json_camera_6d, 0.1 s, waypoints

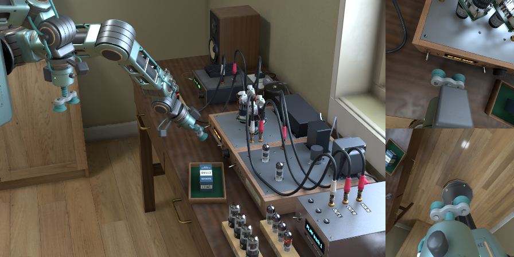R -311 -58 1446, 1 88 48, -50 42 -76, 40. L 31 19 1992, 65 57 50, 26 45 -85, 40. Camera 1010, -2 -88 -48
{"right": {"position": [-0.311, -0.058, 1.446], "rotation": [0.868, 0.227, -0.442, -0.497, 0.423, -0.758], "gripper": 0.040}, "left": {"position": [0.031, 0.019, 1.992], "rotation": [0.710, -0.688, -0.151, 0.260, 0.455, -0.852], "gripper": 0.040}}

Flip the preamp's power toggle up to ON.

{"right": {"position": [-0.311, -0.058, 1.446], "rotation": [0.868, 0.227, -0.442, -0.497, 0.423, -0.758], "gripper": 0.040}, "left": {"position": [0.031, 0.012, 2.021], "rotation": [0.710, -0.688, -0.150, 0.261, 0.455, -0.851], "gripper": 0.040}}
